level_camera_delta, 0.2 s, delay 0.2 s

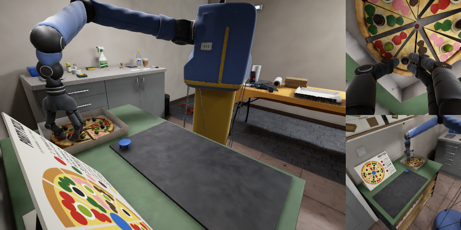R -429 356 580, -1 100 -1, 100 1 10, 20, tips 0 -21 177, 15 21 178, -15 20 178. Base. Camera 394, 1 41 91, 100 -2 0

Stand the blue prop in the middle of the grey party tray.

R519457498500500500548t500476500i500523500m500524500 B500500500
